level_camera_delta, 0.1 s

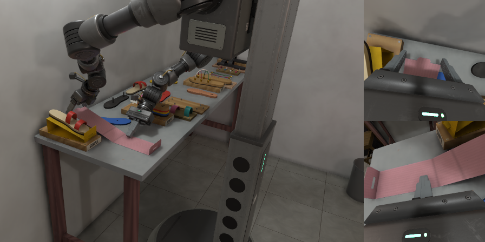R -165 675 1206, -38 59 -71, -88 0 47, 0. L -409 616 1299, -50 83 25, 46 0 89, 88. Base. Camera 690, 4 44 90, 100 -8 0

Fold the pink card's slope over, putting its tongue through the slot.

R503513502503500497501 L509470495505500508499 B500500500
